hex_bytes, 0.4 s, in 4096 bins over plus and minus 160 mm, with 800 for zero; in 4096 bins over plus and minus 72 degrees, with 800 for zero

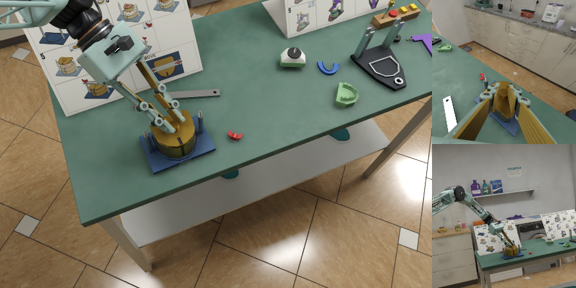R -105 718 472, 60 68 -42, -58 1 -81, 25. Camera 832, 1 87 49, 100 -1 0

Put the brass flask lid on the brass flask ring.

7E67FF820800800800EA6
